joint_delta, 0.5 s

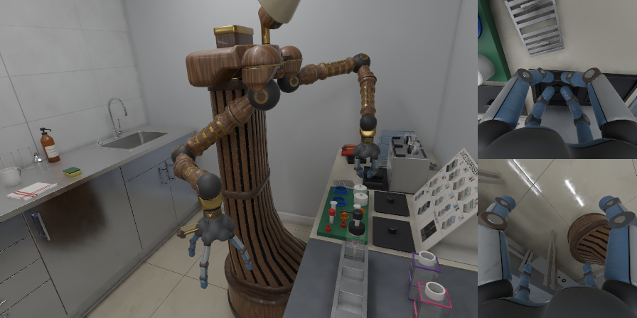R joints -6 -58 71 130 54 -97 -131, 2 -617 56, 0 0 -100, 0 100 0, 195, tips 0 -110 179, 109 0 179, 0 109 179, -109 0 179. L joints 40 100 -132 126 -111 50 -136, 497 190 55, 3 -1 -100, -70 72 -3, 27, tips 0 24 179, 24 0 178, 0 -23 178, -23 0 178. Torso joints 361. Base. Camera 383 -1243 695, -37 86 -36, 93 36 -9

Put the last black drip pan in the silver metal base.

Rt500500500i500500500m500500500r500500500 L549501523519507526660501t500500500i500500500m500499500r499500500 B500500500
